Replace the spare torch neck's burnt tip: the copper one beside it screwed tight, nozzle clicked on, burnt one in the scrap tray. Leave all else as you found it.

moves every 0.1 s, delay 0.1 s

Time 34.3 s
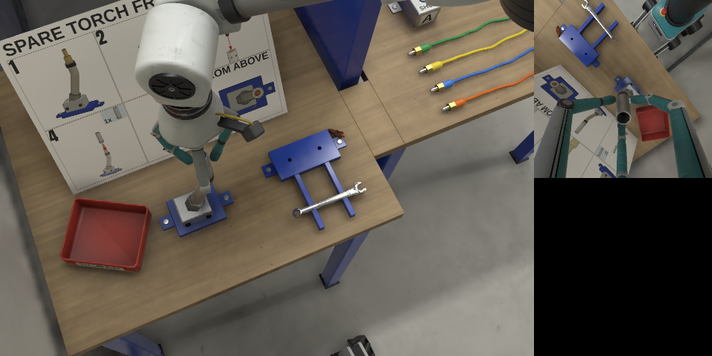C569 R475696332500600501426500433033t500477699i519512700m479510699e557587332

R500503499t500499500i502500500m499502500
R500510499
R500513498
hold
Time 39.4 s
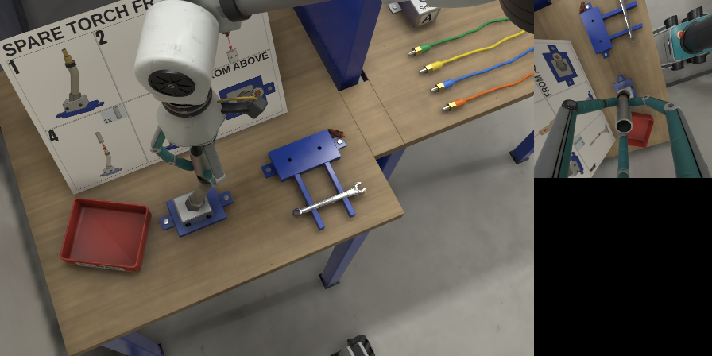C569 R475694332499600500457500410018t500486698i512509699m486509699e558587332

Rt500522492i473483487m527482487
Rt500520493i474484488m525483488
Rt500519494i476485489m523484489
Rt500512496i484490493m516489493
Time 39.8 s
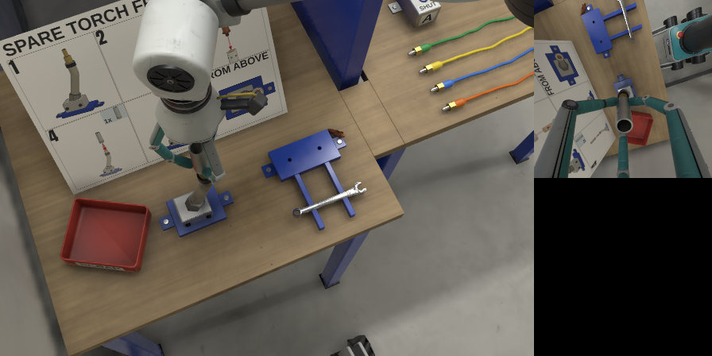C569 R475693332499600500457500410018t500485698i512509699m485509699e558587332

R500499498i484491494m515489494
Rt500512496i485491494m515490494
hold
hold
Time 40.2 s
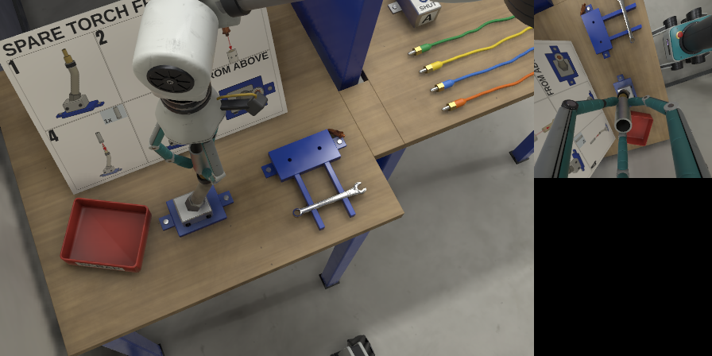C569 R475693332500600500457500410019t500485699i512509699m485508699e558587332

R500483499
R500467498i486491494m516491494
R499453498t500512497
R500450494
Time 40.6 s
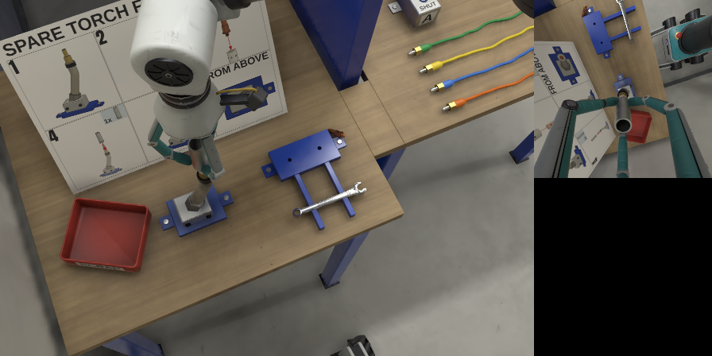C569 R475686332499600500457500410019t500485699i512509699m485509699e559583333

R500462481500498500500t500514496i484489493m517490493
R500478466500495500500t500516495i482488492m519489492
R500494451500493499500t500517494i480487491m521488491
R500504443500492499500e489494496
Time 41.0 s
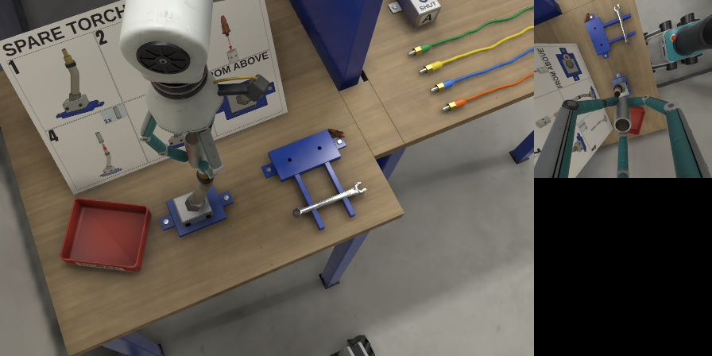C569 R475677325499600500460500408019t500485699i512509699m485509699e560577333

R500516445500493499500
R501529454500494500500m521487491
R501546469
R500560483499497500500
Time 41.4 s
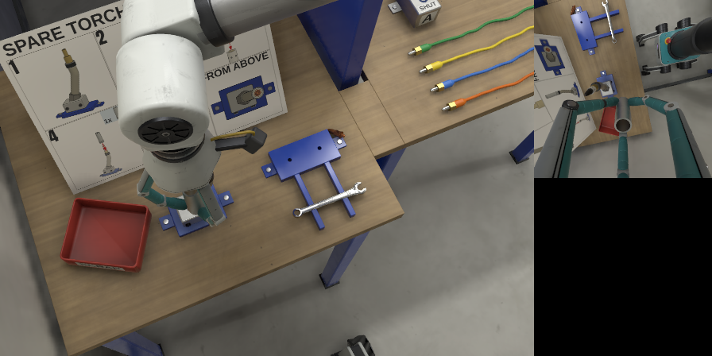C569 R476685310500600501466500406019t500485699i512509699m485509699e555578331

R500569492
R500574496
R500576498
R500576498
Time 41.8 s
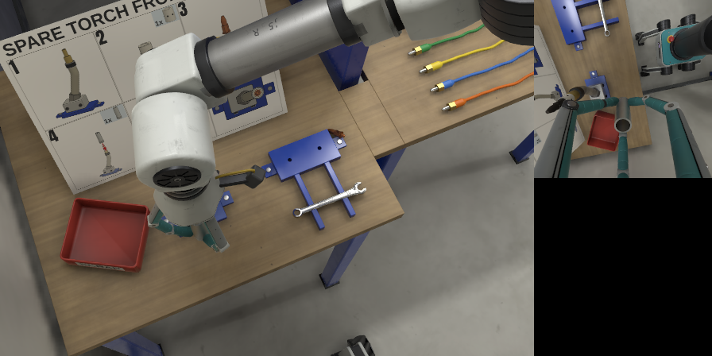C569 R476703309500600499468500405019t500485699i512509699m485509699e553588330

R500576498
R500574498
R500562498
R500546499
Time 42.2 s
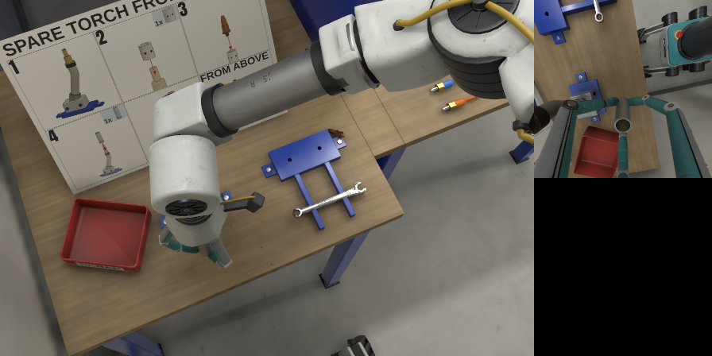C569 R476727309500600499468499405019t500485699i512509699m485509699e549604327

R500530499
R500520499
hold
Rt500513496i485490494m516491494
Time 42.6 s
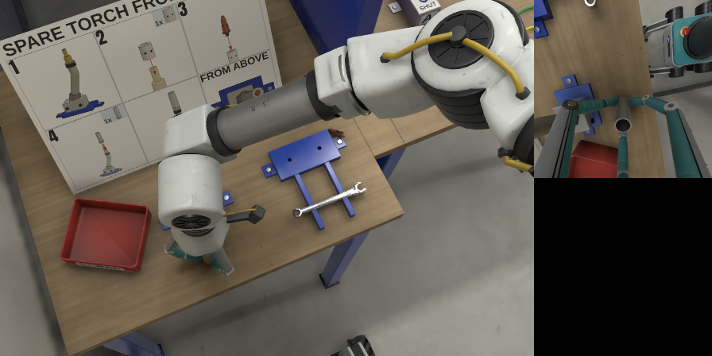C569 R476737309500600500468500405019t500485699i512509699m485509699e548614323

Rt500504499i495497499m505497499
Rt500499500i501500500m499500500
Rt500499500i501500500m499500500
Rt500498500i501501500m498501500
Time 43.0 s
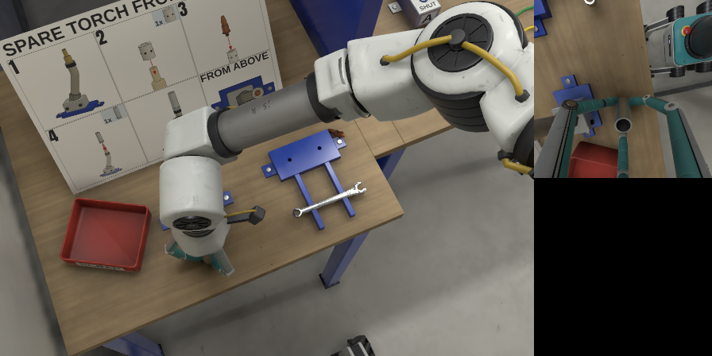C569 R476737309500600500468500405023t500483699i514510700m483510700e548614323

Rt500498500i501501500m498501500
Rt500494500i506503500m495503500
Rt500491500i509504500m494504500
Ri508503500m495503500
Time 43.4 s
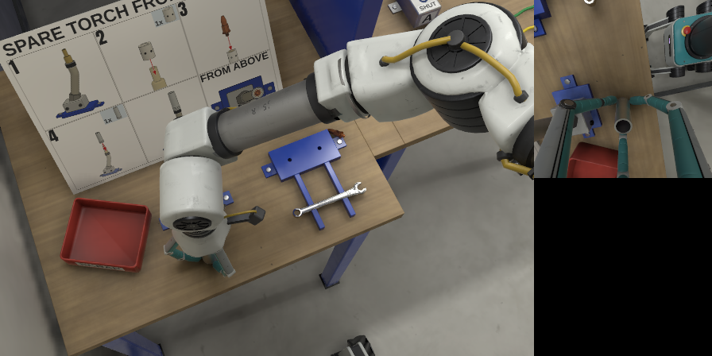C569 R476738309500600500468500405035t500477699i519513700m479512700e548614323

Ri504501500
hold
hold
R499482499e500485505
R499463499
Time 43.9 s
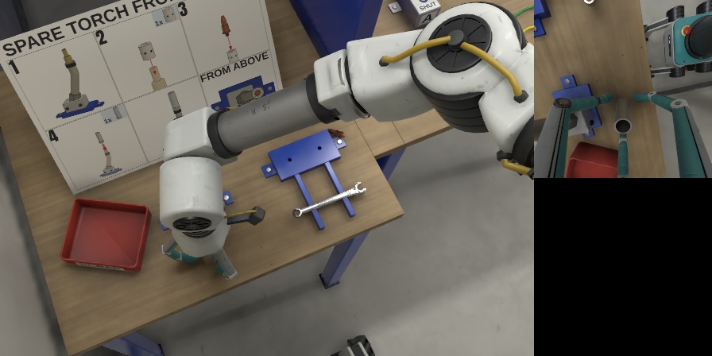C569 R476737308500600500468500405042t500473699i523514700m476514700e548613323

R499447499
R502442499
R512448497500496500500
R525459496500492500500t500502501i497498500m503498500
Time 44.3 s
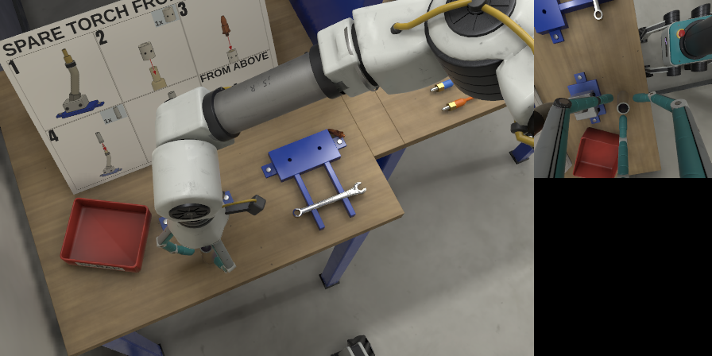C569 R476721308499600500468500405042t500473699i523514700m476514700e550601327

R542476502500485500500t500507501i495497500m505497500
R553490510500479500500t500510500
R560501521500475499500t500506500i495497500m505497500
R563506529500472499500t500503500i496497500m505497500
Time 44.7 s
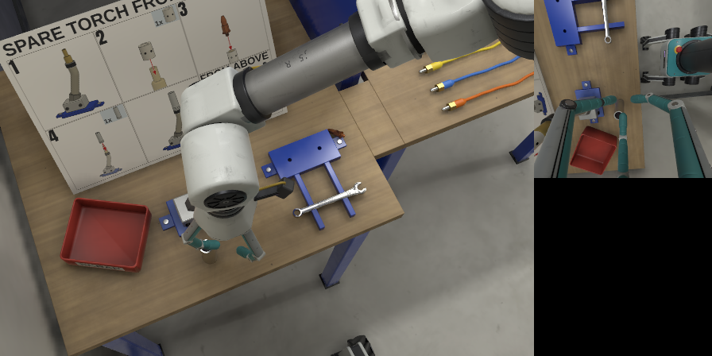C569 R490716311499600500486500401028t500482700i518511700m482511700e562595333

R562508534500471499500t500505499i494496498m506496498e557492513
R562509537500470500500t500501500i498499500m502499500e557493510
R562510538500470500500
R559511536500471500500e560502504
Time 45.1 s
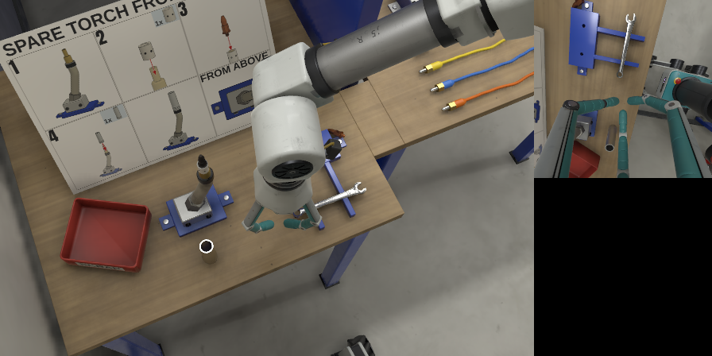C569 R507719320499600500513500401019t500485699i514508699m486508699e575593336

R549517529500476499500e551514500
R536522520500482499500e537522497
R521520511e520519497
hold
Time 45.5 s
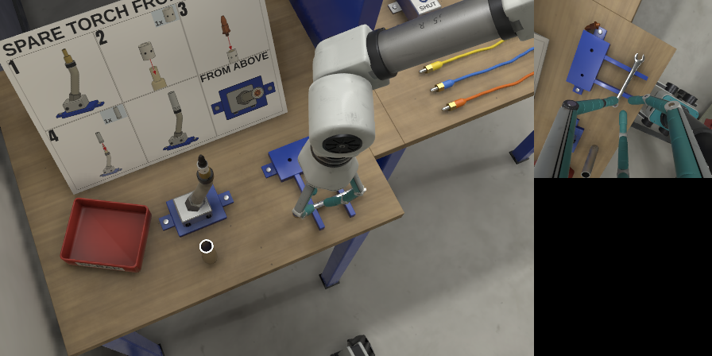C569 R522725330499600499538500407021t500483700i515509700m485509700e592597337

hold
hold
hold
hold
R500509499
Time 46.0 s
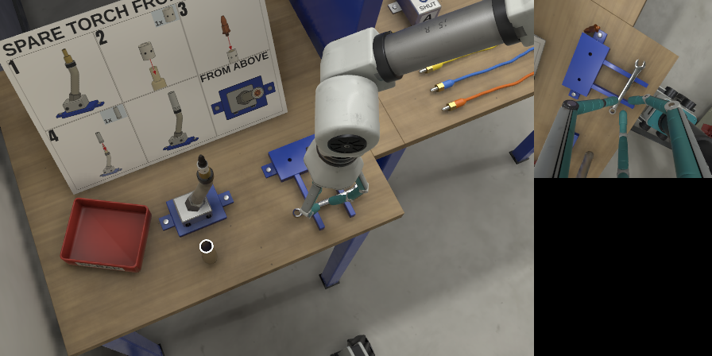C569 R523726331500600500539500408021t500483700i515509700m485509700e592598336

R500518499
R500523498500499500500
R500521498
R499516499
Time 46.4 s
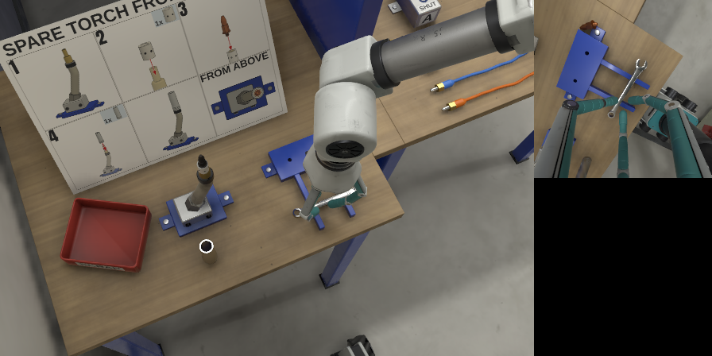C569 R523732330500600499540499408021t500483700i515509700m485509700e591602336

R500513499
hold
R500504499
hold
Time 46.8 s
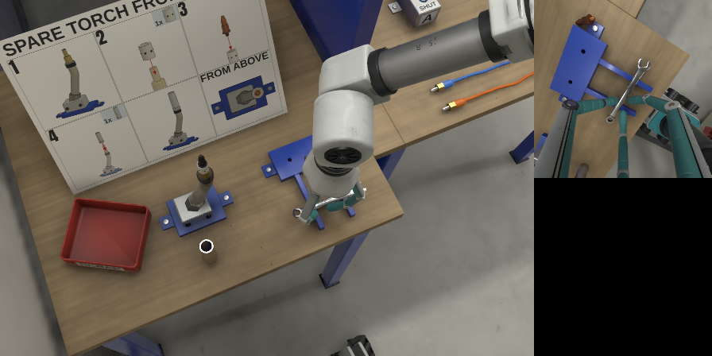C569 R523735331500600499540500408021t500483700i515509700m485509700e590605335

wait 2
R499499499t500503500i497498500m502498500
Rt500506500i496497500m504497500
Ri496497500
Rt500506500i495497500m504498500
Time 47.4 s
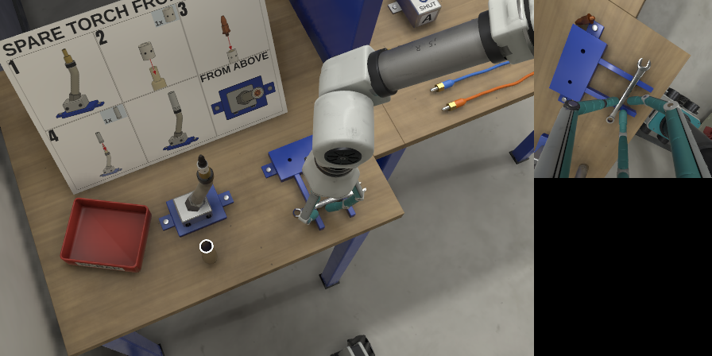C569 R523735330500600499540500408014t500487700i512507700m488507699e590605335

R500499499t500500499i495497500m504497500
Ri495497500m504497500
Ri495496500m505497500
Ri495496499m505497499
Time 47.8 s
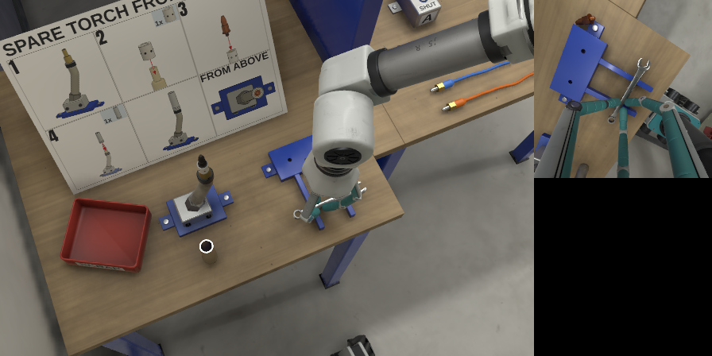C569 R523735330500600499540500408007t500488699i507505700m492505700e590604335

Rt500499501m505497500
Rt500503499i494496497m505497497
Rt500511496i485491493m514492493
Rt500519493i476486488m522487488
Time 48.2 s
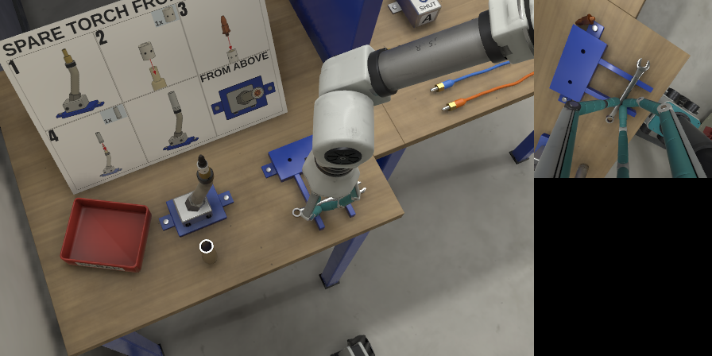C569 R523735330500600499540500408002t500488699i505503700m495503699e591604335

Rt500519493i475486487m523486488
Rt500518493m523486488
hold
hold
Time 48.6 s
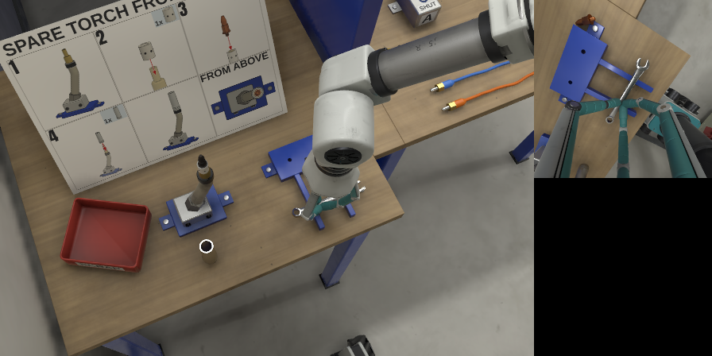C569 R523735331500600500540500408001t500489698i504503699m496503699e590605335

R500489498t500526489i466480480m532481481
R500477498t500528488i464479478m534479479
R499458499m534479479
R498444499m534479479e515465505
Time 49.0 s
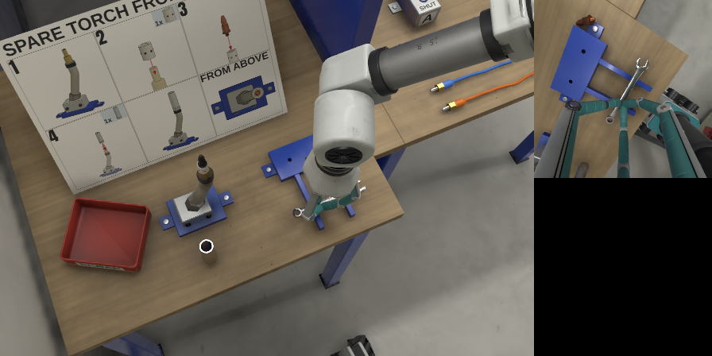C569 R523732330500600500540500408000t500490698i504503699m497503698e592601336

R494435500501502500500e512459505
R489431500500503500500e508457504
R481431501500506500500e502460503
R474431501500507499500
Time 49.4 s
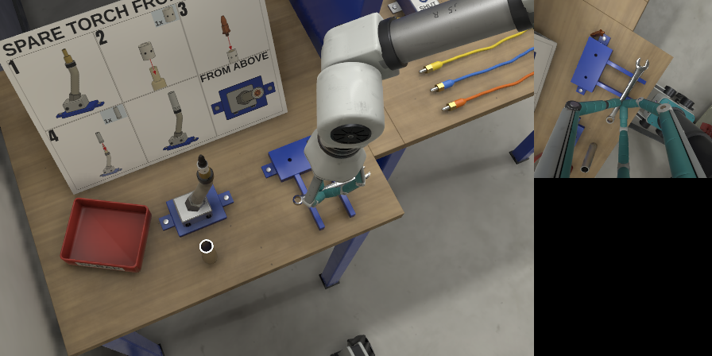C569 R521714331499600500538501408000t500490698i504503699m497503698e595589337

R468431501500509499500
R465431502500510499500
R463433502500511500500
R460438503500512500500
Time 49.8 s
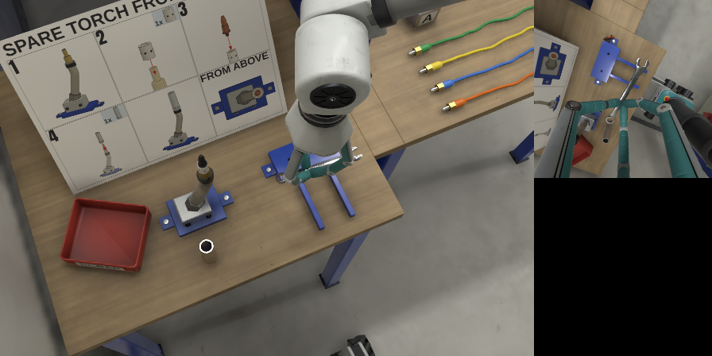C569 R512693332500600500529501404000t500490698i504503699m497503698e591579337

R452451504500514500500
R442467504501517499500
R433482505501519499500
R427492505502521499500e433504491
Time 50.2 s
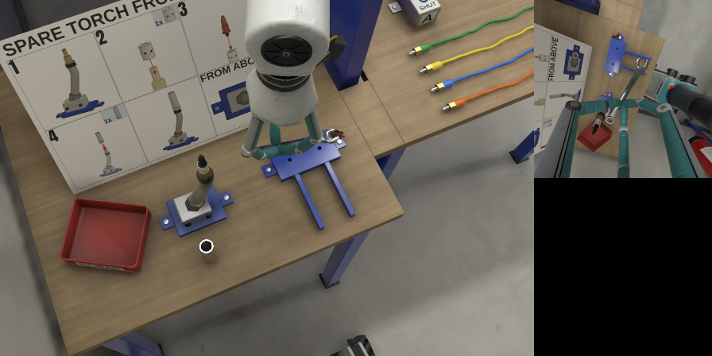C569 R498679333500600501515501401000t500490698i504503699m497503698e578574336

R424496505502522500500e431508487
R423498506503523500500e430509482
R423499505503523500500e429514477
R424499506503522501500e427517472
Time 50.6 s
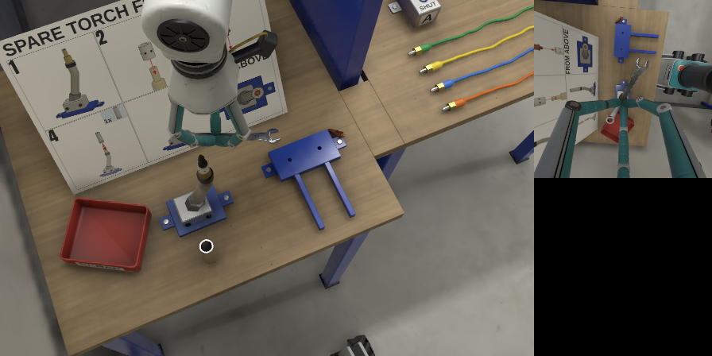C569 R475678336501600502492502400000t500490698i504503699m497503698e556577332

R427500505503521501500
R434504504503520501500
R453514502503515501500
R474525500502510501500
